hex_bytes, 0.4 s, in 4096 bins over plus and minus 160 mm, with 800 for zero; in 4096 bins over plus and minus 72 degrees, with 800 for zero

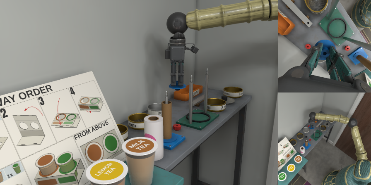R 147 304 1082, 0 100 -1, -15 -1 -99, 23. Camera 462, -1 31 95, 100 4 0

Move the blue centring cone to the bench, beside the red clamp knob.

864516B62800800800D46
